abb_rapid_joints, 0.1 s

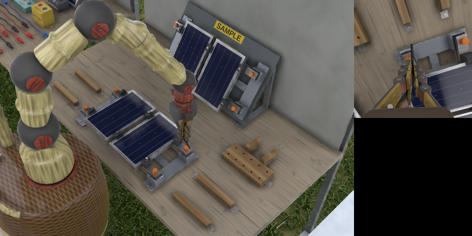R joints 18 7 42 97 0 35 87, 499 -148 139, -1 0 -100, -97 26 1, 3. Torso joints 316. Base. Camera -280 -1014 1475, 45 52 -73, 75 -66 0
MoveAbsJ [17.6,6.7,41.8,97.1,0.0,34.5,87.4], vmax, fine, tool0;
g_MoveTo 3.3;
Set_torso [316.0];
Set_base [0.0,0.0,0.0];

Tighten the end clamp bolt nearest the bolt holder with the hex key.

MoveAbsJ [17.2,8.7,41.0,94.8,0.5,35.6,58.4], vmax, fine, tool0;
g_MoveTo 0.0;
